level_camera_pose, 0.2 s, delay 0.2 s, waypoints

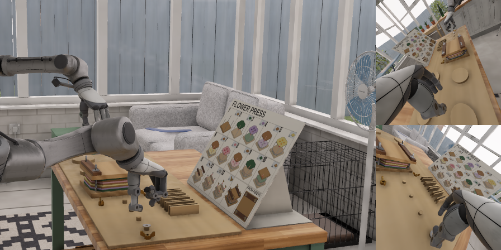R -87 468 1364, 4 100 4, 64 -5 76, 15, tips 16 28 122, 18 72 124, 7 47 80, -11 44 71. L -312 405 1958, 0 100 0, -78 1 63, 34, tips 14 -26 134, 25 -75 135, 6 -76 135, -11 -76 131. Base. Camera 526, 1 19 98, 100 -3 0
R478617591504600504564495576015t500500500i500500500m500500500r500500500 L422601740500600500422501563034t500500500i500500500m500500500r500500500 B500500500

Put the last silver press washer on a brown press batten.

R480619586504600504564494577016t500499500 L422601740500600500422500563034i500499500m500500501
